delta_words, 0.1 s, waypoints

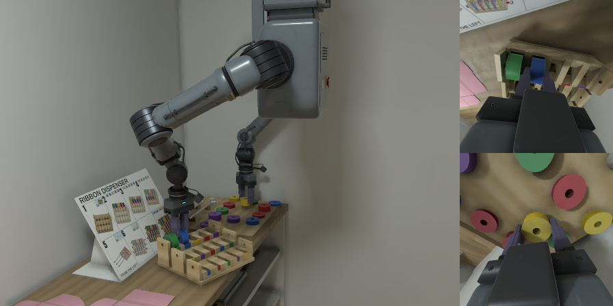R 59 623 2009, -1 100 -1, -56 0 83, 56. L -184 570 1484, 0 100 0, 70 0 71, 26. Base. Camera 677, -1 20 98, 100 3 0

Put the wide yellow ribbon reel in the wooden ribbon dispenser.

R up 16 near 1 tipaway 1 close 10 L right 1 up 1 near 1 tipaway 0 open 8 B500500500
